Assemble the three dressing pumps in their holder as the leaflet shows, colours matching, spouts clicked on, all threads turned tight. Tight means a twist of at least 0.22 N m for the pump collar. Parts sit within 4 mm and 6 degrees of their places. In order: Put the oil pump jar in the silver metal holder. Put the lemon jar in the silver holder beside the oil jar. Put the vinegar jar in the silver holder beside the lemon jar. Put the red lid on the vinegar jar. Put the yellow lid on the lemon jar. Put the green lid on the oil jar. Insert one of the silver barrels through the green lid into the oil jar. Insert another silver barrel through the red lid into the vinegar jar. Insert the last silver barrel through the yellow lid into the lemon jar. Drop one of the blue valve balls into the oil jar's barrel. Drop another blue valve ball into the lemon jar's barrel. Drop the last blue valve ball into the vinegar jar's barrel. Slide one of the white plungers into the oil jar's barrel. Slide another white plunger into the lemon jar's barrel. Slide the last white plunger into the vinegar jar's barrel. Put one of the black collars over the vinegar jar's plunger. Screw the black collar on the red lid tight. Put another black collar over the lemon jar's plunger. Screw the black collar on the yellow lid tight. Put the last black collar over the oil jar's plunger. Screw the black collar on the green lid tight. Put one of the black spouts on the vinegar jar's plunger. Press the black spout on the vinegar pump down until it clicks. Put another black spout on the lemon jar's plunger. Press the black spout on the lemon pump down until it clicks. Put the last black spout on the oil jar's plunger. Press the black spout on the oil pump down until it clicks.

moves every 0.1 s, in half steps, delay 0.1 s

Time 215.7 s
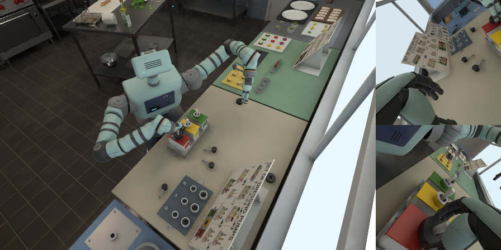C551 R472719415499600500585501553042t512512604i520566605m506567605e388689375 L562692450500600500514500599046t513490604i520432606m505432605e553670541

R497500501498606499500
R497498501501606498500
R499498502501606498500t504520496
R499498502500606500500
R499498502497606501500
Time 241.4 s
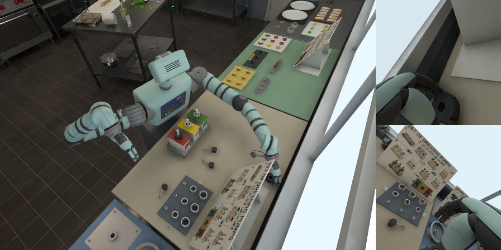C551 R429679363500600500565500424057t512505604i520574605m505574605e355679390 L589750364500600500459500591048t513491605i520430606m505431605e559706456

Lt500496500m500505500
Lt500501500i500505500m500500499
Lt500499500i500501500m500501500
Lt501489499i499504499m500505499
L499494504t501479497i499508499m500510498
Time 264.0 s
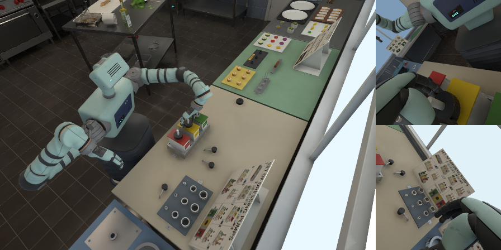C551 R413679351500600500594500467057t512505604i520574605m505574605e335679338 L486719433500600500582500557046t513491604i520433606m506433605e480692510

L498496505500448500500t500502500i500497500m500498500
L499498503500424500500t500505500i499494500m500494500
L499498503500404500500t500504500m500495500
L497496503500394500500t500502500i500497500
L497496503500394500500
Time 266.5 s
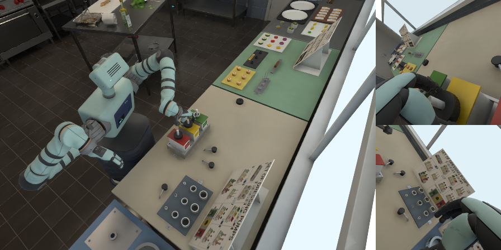C551 R413679351500600500594500467057t512505604i520574605m505574605e335679338 L486719433500600500417500444049t513491604i520429606m506430605e459649490

Lt500495500i500505500m500505500
L499498503500502500500t500501500i500505500m500501500
L499498503500504500500t500499500i499500500m500501500
L498498501500506500500t500492500i499502500m499504499
L498498501500508500500t501483498i499506499m499508498
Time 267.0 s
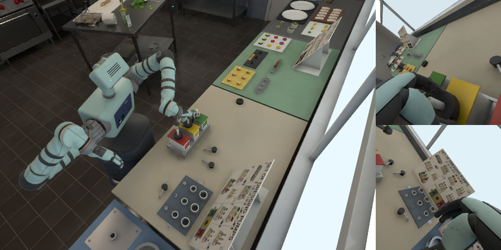C551 R413679351500600500594500467057t512505604i520574605m505574605e335679338 L487719433500600500416500446046t513491604i520433606m506432606e460649491

L499498503498514501500t501479497i500509499m500510498
L499498503498522501500m500510498
L497498503500540500500t501480496i500510498m500511497
L497498503500558500500
L499498503498580501500
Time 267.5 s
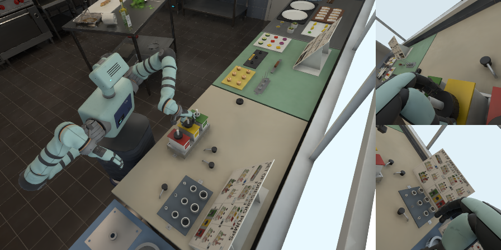C551 R413679351500600500594500467057t512505604i520574605m505574605e335679338 L486719433500600500404500470042t513488605i520434605m505433605e465652499

L497498503498598501500
L498498505498604501500
L498498505498606501500
L500498504498608501500
L499498503498606501500
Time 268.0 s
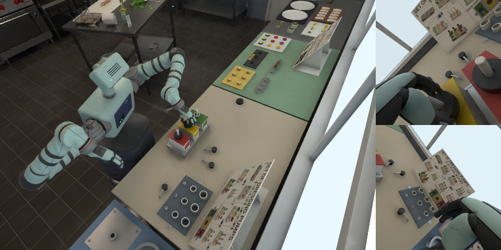C551 R413679351500600500594500467057t512505604i520574605m505574605e335679338 L486719433499600501420499561042t514488605i521434605m505433605e475671524

L500498504498606501500
L500498504498606501500
L499498503496606501500t499480496
L501498502499606503500
L501498502499608503500
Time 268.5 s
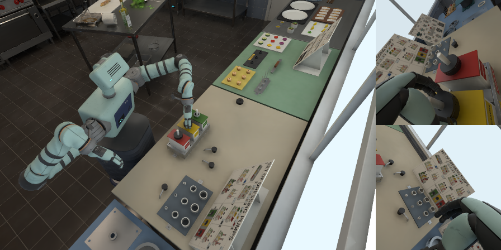C551 R413679351500600500594500467057t512505604i520574605m505574605e335679338 L486719434501600501499499600042t514488605i521434605m505433605e478684529

L498498501499604503500
L498498501499578503500
L496496501500552500500
L497496503500542500500
L497496503501536502500
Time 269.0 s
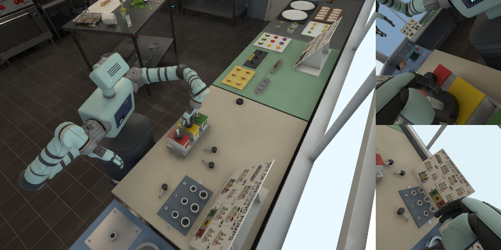C551 R413679351500600500594500467057t512505604i520574605m505574605e335679338 L486719434500600499575500566042t513488605i521434605m505433605e480692512

L499496503500522500500
hold
hold
hold
L499498503500504500500t500485498i499507500m500508499
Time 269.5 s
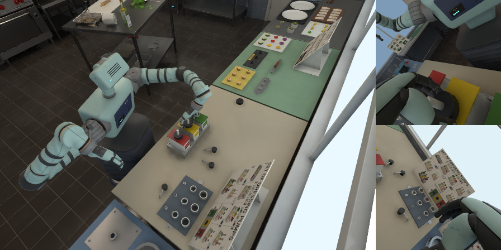C551 R413679351500600500594500467057t512505604i520574605m505574605e335679338 L486719434500600499583500555042t513488605i521434605m505433605e480691509

L499498503500506500500t500495500i500502500m500503500
L497496503502496499500t500501500i500499500m500499500
L497498503502482499500t500501500
L499498503500466500500t500501500i500498500m500498500
L500496504498448501500t500502500i500498500m500498500
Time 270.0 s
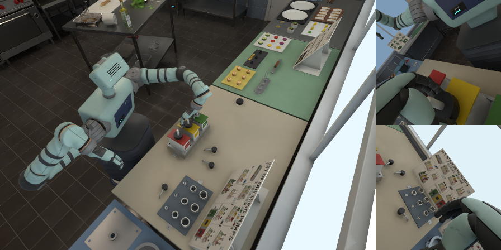C551 R413679351500600500594500467057t512505604i520574605m505574605e335679338 L486719434500600500579500562046t512490605i521432605m505431605e480692512

L498496505500424500500t500506500i500495500m500495500
L499498503500404500500i500495500m500495500
L499498503498396501500t500503500i499497500m500497500
L497496503498394501500
L496496501500394500500m500501500
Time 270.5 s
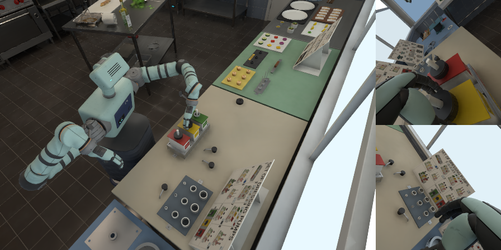C551 R413679351500600500594500467057t512505604i520574605m505574605e335679338 L487719434500600501518499598056t512495605i520427605m505426605e478688526

L496496501499394498500
L498496501499394498500
L498496501499394498500
L499496503499392498500
L499496503501392497500
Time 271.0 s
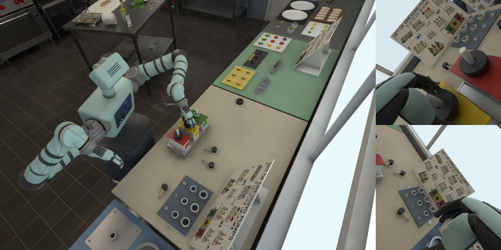C551 R413679351500600500594500467057t512505604i520574605m505574605e335679338 L486719434499600500419499559056t512495605i520426605m505426605e474666520

L498496501502392499500
L499494503501394497500
L499494503503398497500
L499494503504404499500
L499494503502426499500e451470423
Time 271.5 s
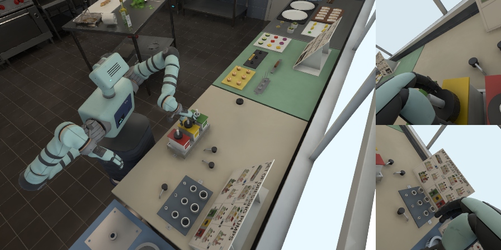C551 R413679351500600500594500467057t512505604i520574605m505574605e335679338 L486719434499600499407499464056t512495605i520426605m505426605e462650494

L499494503501450497500e458478444
L499494503501474497500
hold
hold
hold
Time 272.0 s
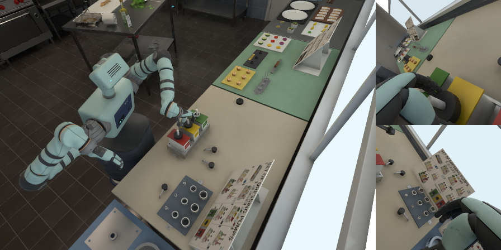C551 R413679351500600500594500467057t512505604i520574605m505574605e335679338 L486719434500600500423500436056t512495605i520426605m505426605e456647487

Lt500498500i500503500m500503500
L498496501t500496500i500505500m500505500
L499498498i500505500m500505500
L500498500500502500500t500496500i500505500m500505500
L499498503t500496500i500505500m500505500
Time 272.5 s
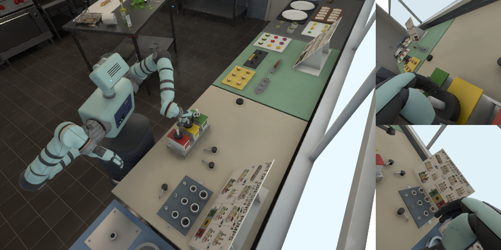C551 R413679351500600500594500467057t512505604i520574605m505574605e335679338 L486719433500600500423500436049t512492605i520431605m505431606e456647487

L499500503498504501500t500496500i500505500m500505500
L498498501500506500500t500497500i500501500m500502499
L496498501500508500500t501489499i500504500m500504499
L498498501500514500500t501482497i499507499m500508498
L499498503500522500500t501481497i499509499m500509498
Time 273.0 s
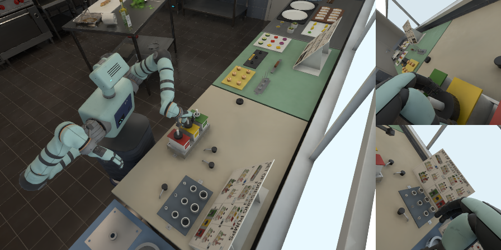C551 R413679351500600500594500467057t512505604i520574605m505574605e335679338 L486719433500600500419500441043t513490605i520434605m505434605e457647488

L500498504500540500500t501480496i499511498m500512497
L499498503498560501500
L499500503498580501500
L497498503498596501500
L497498503498604501500
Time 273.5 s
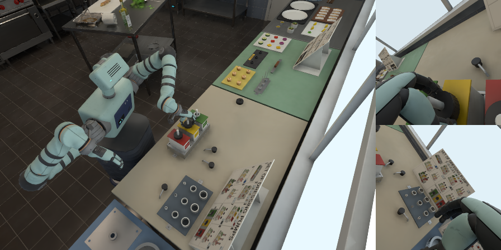C551 R413679351500600500594500467057t512505604i520574605m505574605e335679338 L486719433500600500401500484042t513489604i520435605m505435605e464651500

L497498503498606501500
L498498505498606501500
L498498505498606501500
L497498503498606501500
L499498503499608503500
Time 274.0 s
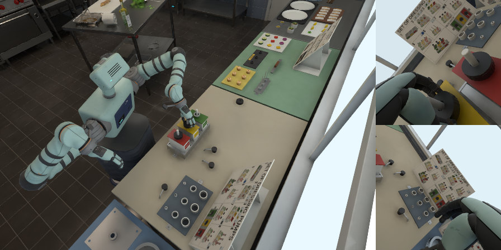C551 R413679351500600500594500467057t512505604i520574605m505574605e335679338 L486719433500600501442500581042t513489604i520435605m505435605e475673528

L500498504499608503500
L500498504499606503500
L499498503499606503500
L499498503499602503500t499480497m500510498
L498498501499578503500
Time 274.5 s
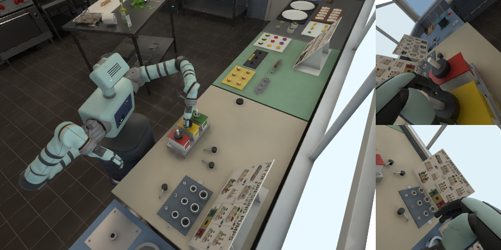C551 R413679351500600500594500467057t512505604i520574605m505574605e335679338 L486719434501600500530499595042t514489604i520435605m505435605e478686525

L498498501501552502500
L499498503500542500500
L499498503500536500500
L499498503500522500500
hold
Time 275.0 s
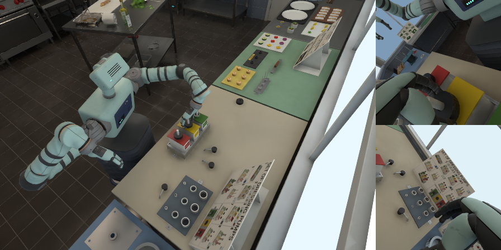C551 R413679351500600500594500467057t512505604i520574605m505574605e335679338 L486720434500600499576501565042t512489605i520435605m505434605e480690513

hold
L499496503502504499500t500485498i499508499m500508498
L499496503500506500500t500495500i500503500m500503500
L498498501500496500500t500501500i500499500m500499500
L497498503500482500500t500501500i500499500
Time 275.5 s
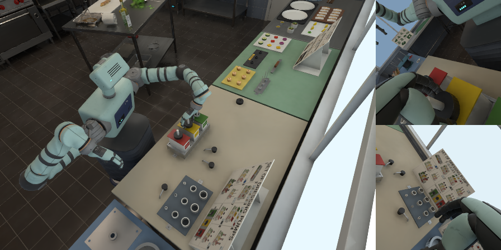C551 R413679351500600500594500467057t512505604i520574605m505574605e335679338 L486720433500600500578500562044t513490605i520434605m505434606e480690512

L498496505500466500500t500501500i500498500m500498500e499492530
L499496503500448500500t500502500i500498500m500498500
L499498503500424500500t500505500i500494500m500494500
L497498503500404500500
L497496503500396500500t501502500
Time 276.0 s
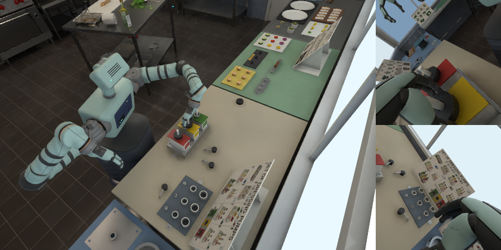C551 R413679351500600500594500467057t512505604i520574605m505574605e335679338 L486720433500600501546499589050t512493605i520430605m505430606e479688522

L497496503499394498500
L497496503497392499500
L498496501498392501500
L498496501500394500500
L498496501499394498500
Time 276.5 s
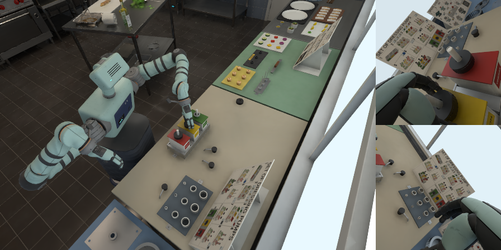C551 R413679351500600500594500467057t512505604i520574605m505574605e335679338 L486720434499600501440499580056t513495605i520427605m505426606e473667525

L498496501501392497500
L499496503501392497500
L499496503501392497500
L499496503503396497500
L499494503503408497500
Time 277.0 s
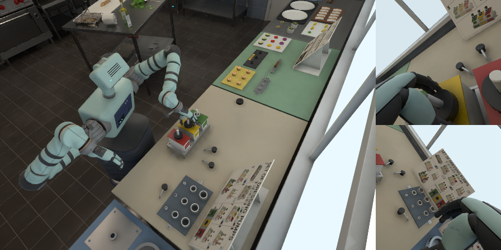C551 R413679351500600500594500467057t512505604i520574605m505574605e335679338 L486720434499600499400499501056t513495605i520427605m505426606e466653506

L499494503502424499500
L499496503502442499500
L499496503502456499500
L499496503500476500500
hold
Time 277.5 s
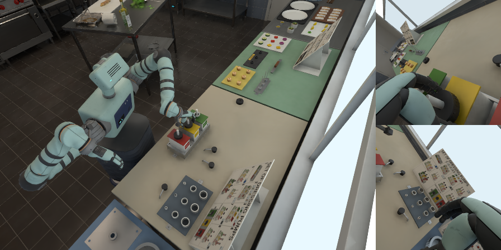C551 R413679351500600500594500467057t512505604i520574605m505574605e335679338 L486720434499600500423499437056t513495605i520427605m505426606e456647487

hold
L499494503t500498500i500503500m500503500
L500494500t500496500i500505500m500505500
Lt500496500i500505500m500505500
Lt500496500i500505500m500505500
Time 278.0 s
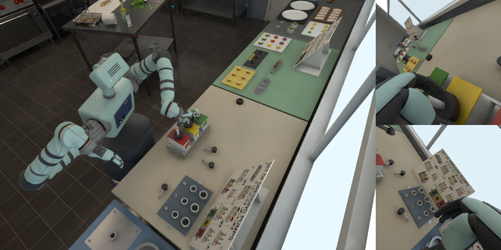C551 R413679351500600500594500467057t512505604i520574605m505574605e335679338 L486719433499600500423499436050t513493605i520430605m505430606e455647487

L499498503500502500500t500496500i500505500m500505500
L499498503500504500500t500496500i500505500m500506500
L499498503499506498500t500497500i499501500m500502499
L498498501499508498500t500489499i499504500m500504499
L498496501500514500500t501482497i499507499m500507498
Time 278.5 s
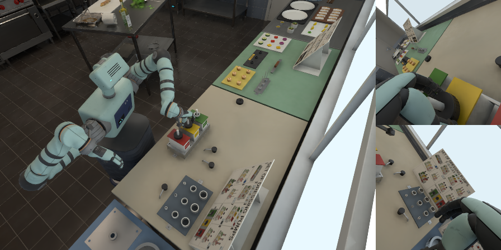C551 R413679351500600500594500467057t512505604i520574605m505574605e335679338 L487719433500600500421500439044t513491605i520434605m505434606e456647487

L499496503500524500500t500481497i499509499m500509498
L499498503500540500500t500480496i499511498m500511497
L497498503500558500500m500512497
L498498505498580501500i499511498
L497498503498598501500
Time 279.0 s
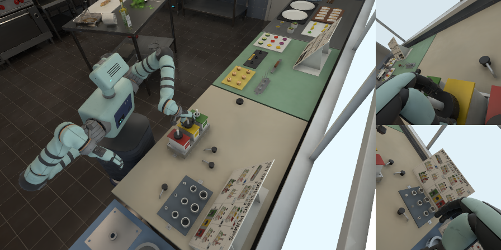C551 R413679351500600500594500467057t512505604i520574605m505574605e335679338 L486719433500600500403500475042t513489604i520435605m505434605e463650500

L497498503498604501500
L498498505498606501500
L498498505498606501500
L499498503498608501500
L500498504498608501500
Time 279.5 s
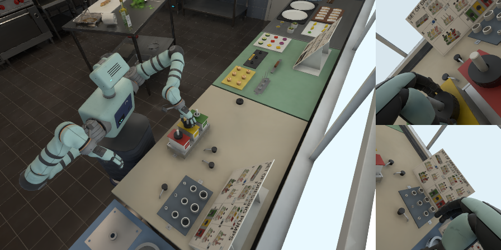C551 R413679351500600500594500467057t512505604i520574605m505574605e335679338 L486720433500600501427500568042t513489604i520435605m505434605e474668525

L500498504498606501500
L500498504499606503500
L501498504499606503500
L501498502499606503500
L499498503499602503500
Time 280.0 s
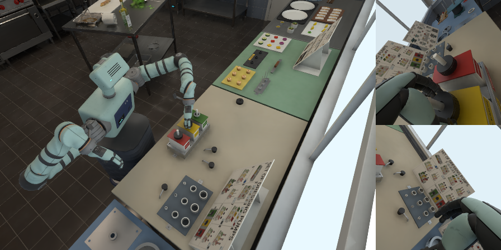C551 R413679351500600500594500467057t512505604i520574605m505574605e335679338 L486720434501600501520499598042t513489604i520435605m505434605e478685525

L498498501499578503500
L498498501500552500500
L497496503500542500500
L497496503500536500500
L499496503500522500500
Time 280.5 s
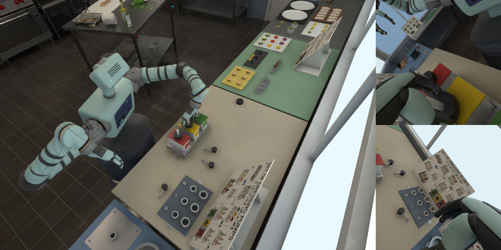C551 R413679351500600500594500467057t512505604i520574605m505574605e335679338 L486720434500600499573500569042t513489604i520435605m505434605e480689514

hold
hold
hold
L499496503500504500500t499490499i500505499m500505499
L499496503500506500500t501500500i500500501m500501500
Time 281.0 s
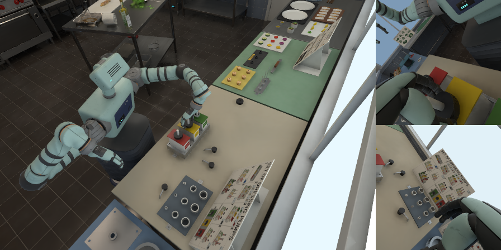C551 R413679351500600500594500467057t512505604i520574605m505574605e335679338 L486720434500600499577500564042t513489604i520435605m505434605e480689512

L499496503500496500500t500501500i500499500m500499500
L497496503500482500500t500501500i500499500m500499500
L497498503500466500500t500502500i500498500m500498500
L499498503500448500500t500502500i500497500m500497500
L500498504502424499500t500505500i499493500m500493500e494476554
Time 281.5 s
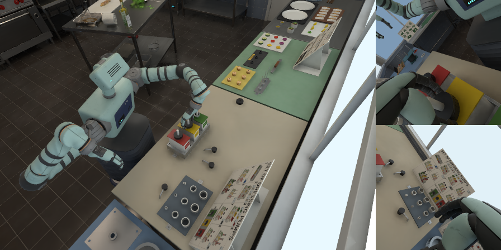C551 R413679351500600500594500467057t512505604i520574605m505574605e335679338 L486720433500600500565500576047t513492604i521432606m504432606e479689518

L498498505500404500500t499503500i499495500m501495500
L497496503498396501500
L497496503498394501500
L496496501500394500500
L498496501499398498500
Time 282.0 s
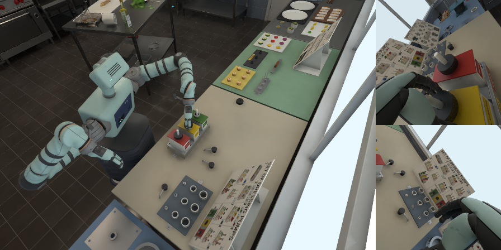C551 R413679352500600500594500467057t512505604i520574605m505574605e335679338 L486720434499600501487499599056t513495605i520427606m505426606e476678530

L501496502499422498500
L499496503499448498500
L499496503499460498500
L499496503499466498500
L499496503502478499500
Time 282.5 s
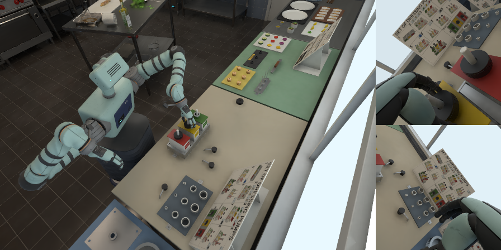C551 R413679351500600500594500467057t512505604i520574605m505574605e335679338 L486720434500600499425500567056t513495605i520427606m505426606e472664524

hold
hold
hold
Lt500497500i500501500m500503500
L496498501t500494500i500504500m500505500
L496498500m500505500
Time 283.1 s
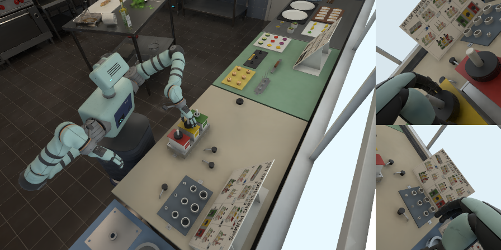C551 R413679351500600500594500467057t512505604i520574605m505574605e335679338 L486720434500600500421500562052t513493605i520428606m505429606e472663522

L498498501498502501500t500495500i500504500m500505500
L498498501498504501500t500496500i500504500m500500499
L498498501500504500500t500501500i500504500
L499498503500506500500t500499500i500500499m500501500
L499498503500508500500t501484498i500507499m500509499
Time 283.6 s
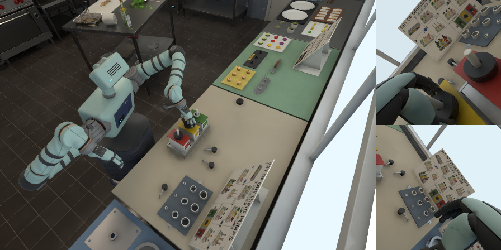C551 R413679351500600500594500467057t512505604i520574605m505574605e335679338 L486720433499600500424500564046t513490605i520432605m505431605e472664523

L499498503499514498500t502469492i499514497m500516496
L499496503499518498500t503460486i499520496m499520494
L499496503500512500500
Lt503461485i498522495m499521493
hold
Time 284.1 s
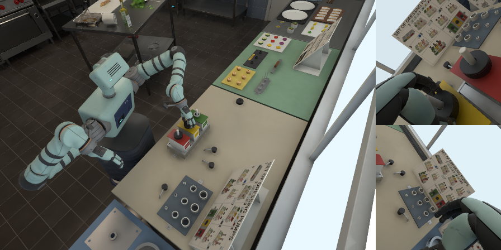C551 R413679351500600500594500467057t512505604i520574605m505574605e335679338 L486720433500600500431500572041t513487604i520433605m505434605e473666524

Lt502467490i498518497m500517495
Lt501472492i498516498m501515496
hold
L497498503500506500500
L497498503500518500500
L499498503500526500500
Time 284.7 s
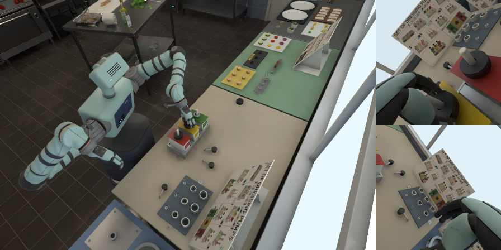C551 R413679351500600500594500467057t512505604i520574605m505574605e335679338 L486720433500600500432500573041t513487604i520433605m505433605e473666525

L499498503498526501500
L499498503498526501500
L499498503500526500500
L499498503500522500500t502469491m499516496
L499498503500516500500t501470492i499516497
